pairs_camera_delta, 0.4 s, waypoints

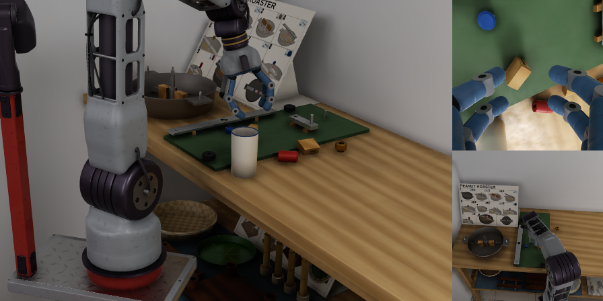R 60 -102 1704, 24 91 35, 94 -31 15, 44, tips 18 -30 146, 18 30 146, -18 31 146, -18 -30 146. Camera 656, 2 -92 -38

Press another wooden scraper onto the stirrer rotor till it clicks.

position x=+8 y=+0 z=+1 rotation rx=+23.1 ry=+22.2 rz=+18.0 grip=+1 thumb thumb_x=+0 thumb_y=+0 thumb_z=+0 index index_x=+0 index_y=+1 index_z=+0 middle middle_x=+0 middle_y=+0 middle_z=+0 ring ring_x=+0 ring_y=+0 ring_z=+0
